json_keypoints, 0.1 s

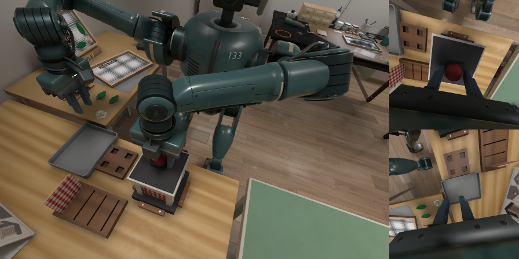R 401 -304 228, 0 0 -100, 100 -1 0, 26. L 465 -37 199, 0 0 -100, 1 100 0, 46. Base. Camera 665 71 610, -62 -11 -78, -30 95 11
{"right": {"points": [400.9, -303.9, 348.4, 377.9, -303.7, 228.4, 424.0, -304.3, 228.4]}, "left": {"points": [465.3, -36.7, 319.1, 465.8, -4.3, 199.0, 464.9, -70.1, 199.3]}, "base": [0.0, 0.0, 0.000]}

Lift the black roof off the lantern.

{"right": {"points": [400.9, -303.9, 348.4, 378.0, -303.7, 228.4, 424.1, -304.3, 228.4]}, "left": {"points": [465.2, -36.7, 318.9, 465.5, -24.4, 198.8, 465.1, -50.2, 198.9]}, "base": [-0.2, 0.1, 0.000]}
